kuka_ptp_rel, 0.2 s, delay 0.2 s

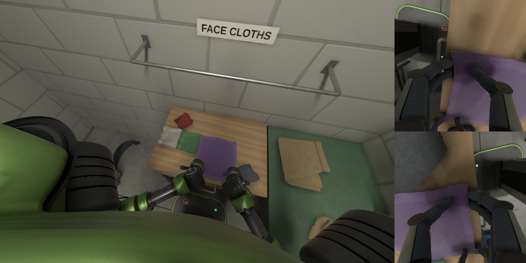R joints -41 -33 126 -32 -66 -127, 289 -114 818, 3 0 -100, -99 11 -3, 30, tips 0 -24 145, 12 23 147, -12 23 146. L joints -52 -27 123 -36 -74 -119, 286 64 818, 3 0 -100, 99 11 3, 30, tips 0 24 146, 12 -23 146, -12 -23 146. Torso joints 648. Base. Head 14 60. Camera 95 16 1638, 49 12 -87, 24 -97 0

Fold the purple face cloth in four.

R: PTP_REL {A1 0.30, A2 0.30, A3 -0.23, A4 0.14, A5 0.10, A6 -0.31}
R: GRIP(19.9)
R: SET_thumb({thumb_x 0.0, thumb_y 1.1, thumb_z 0.1})
L: PTP_REL {A1 0.73, A2 0.21, A3 -0.10, A4 0.26, A5 0.35, A6 -0.67}
L: GRIP(19.8)
